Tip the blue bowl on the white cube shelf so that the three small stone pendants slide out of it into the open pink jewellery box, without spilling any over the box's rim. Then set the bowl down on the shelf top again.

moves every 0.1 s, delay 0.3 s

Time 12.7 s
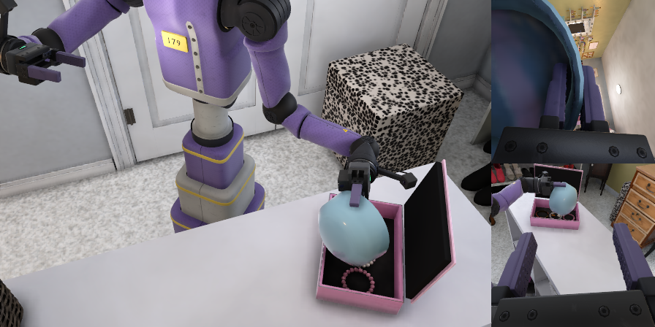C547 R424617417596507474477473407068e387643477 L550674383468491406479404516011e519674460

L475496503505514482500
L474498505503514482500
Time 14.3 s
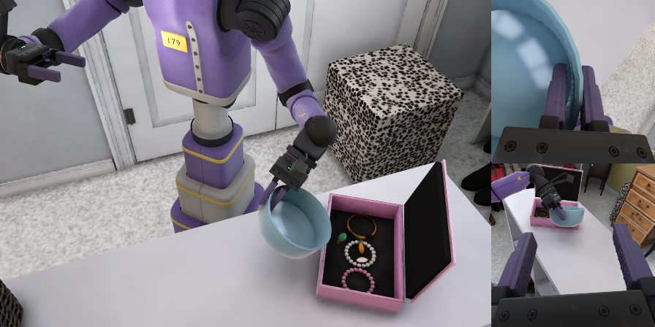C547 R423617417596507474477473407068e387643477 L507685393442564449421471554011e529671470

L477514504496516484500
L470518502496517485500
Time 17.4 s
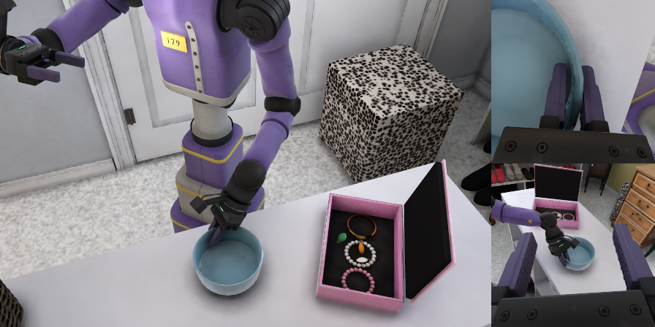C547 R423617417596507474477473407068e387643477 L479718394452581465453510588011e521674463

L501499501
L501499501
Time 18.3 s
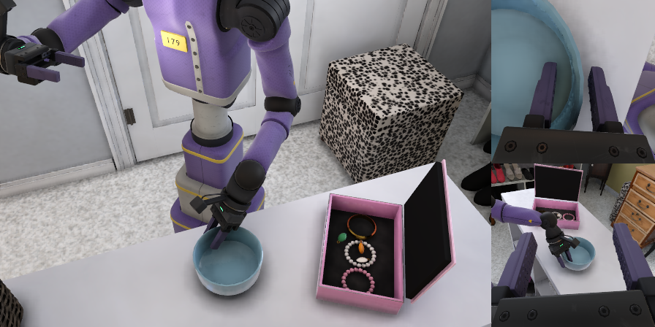C547 R423617417596507474477473407068e387643477 L479717394453581465453510588028e521674463

L515464511493500510500
L517463512492500511500e517491521
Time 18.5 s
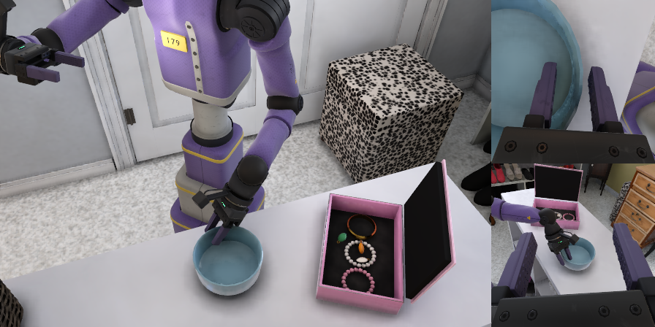C547 R423617417596507474477473407068e387643477 L480713394451580465453510588028e523674464

L518463513492500511500e516489523
L516470512493500509500e514490519
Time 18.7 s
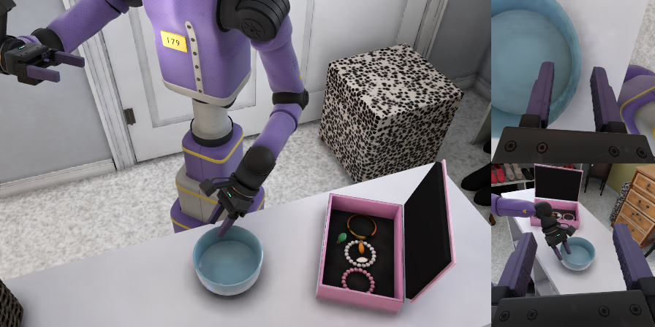C547 R423617417596507474477473407068e387643477 L483706397447576462452511587039e527672468

L512478509495500507500e510492513
L507487505497500504500e505495506
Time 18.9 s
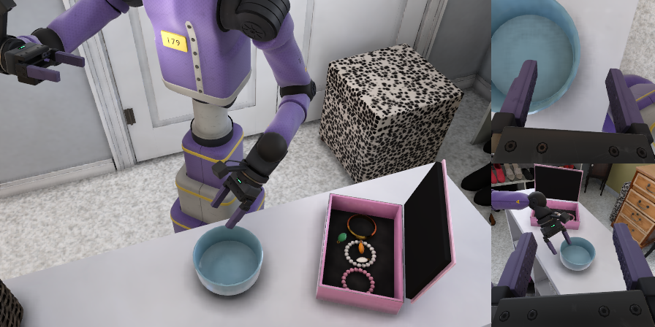C547 R423617417596507474477473407068e387643477 L486698399441569457451512587067e531670473

Le501499501
hold
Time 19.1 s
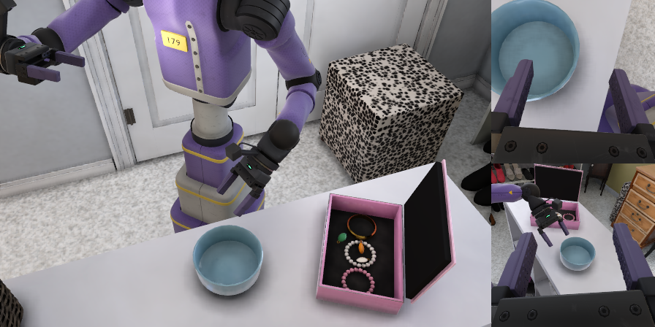C547 R423617417596507474477472407068e387643476 L490691402437562454451513586068e535667478

hold
hold
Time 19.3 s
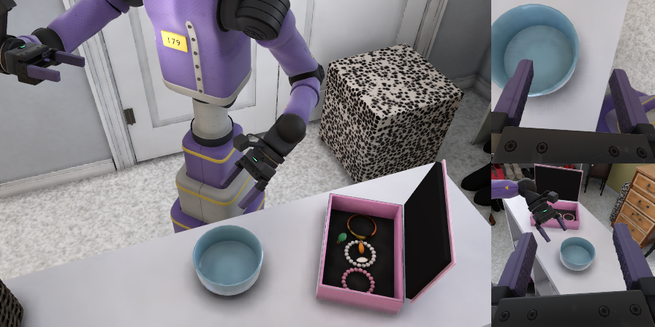C547 R423617417596507474477472407068e387643476 L492688403435559453450514586068e536666480

hold
L501500501
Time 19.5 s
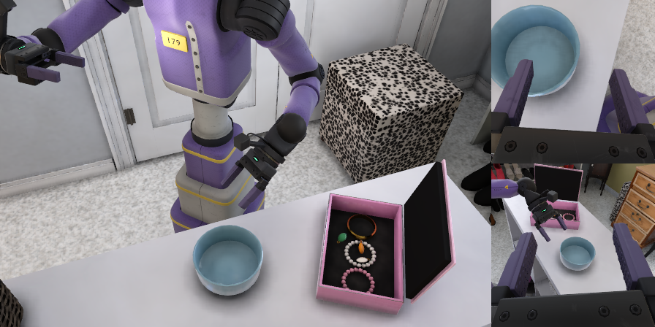C547 R423617417596507474477473407068e387643476 L492688403435559452450514586068e536666480

L502500501
hold
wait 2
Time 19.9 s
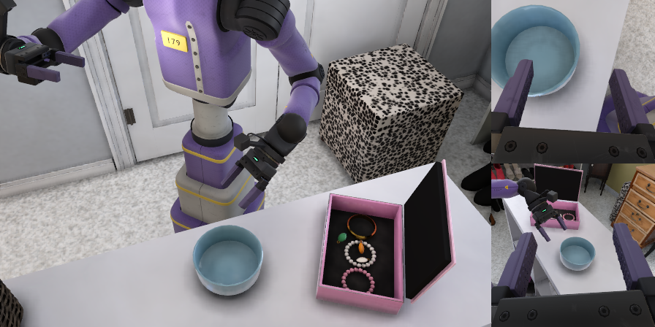C547 R423617417596507474477473407068e387643476 L492688403435559452450514586068e536666480

hold
hold
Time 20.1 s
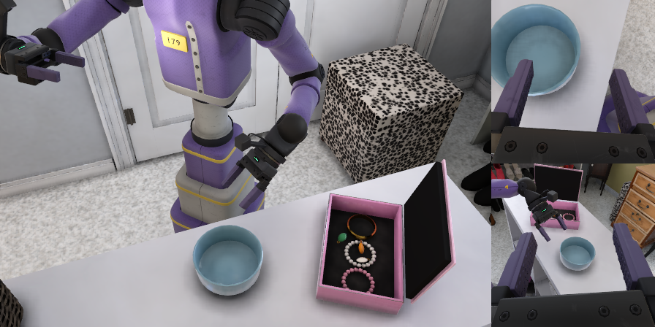C547 R423617417596507474477473407068e387643476 L492688403435559452450514586068e536666480

hold
hold
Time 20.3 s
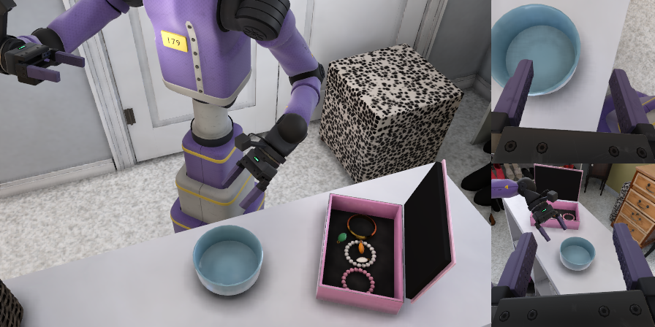C547 R423617417596507474477473407068e387643476 L492688403435559452450514586068e536666480

hold
hold
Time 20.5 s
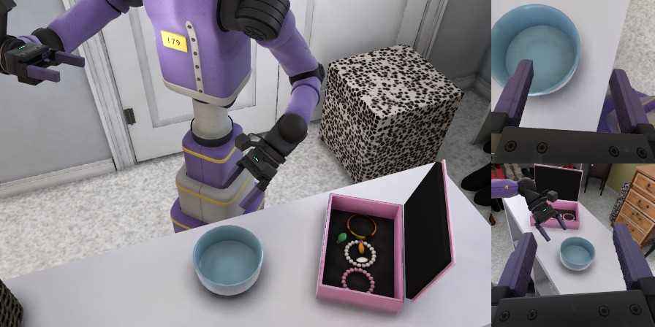C547 R423617417596507474477473407068e387643476 L492688403435559452450514586068e536666480

hold
hold
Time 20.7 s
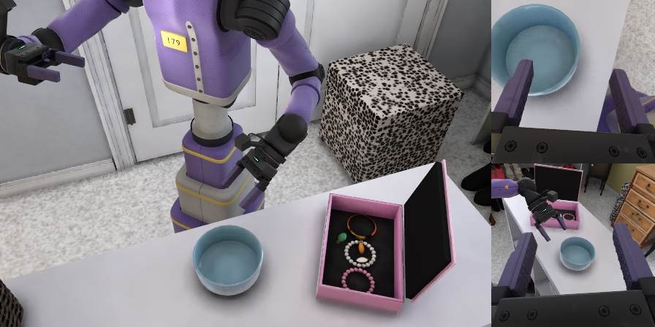C547 R423617417596507474477473407068e387643476 L492688403435559452450514586068e536666480

done
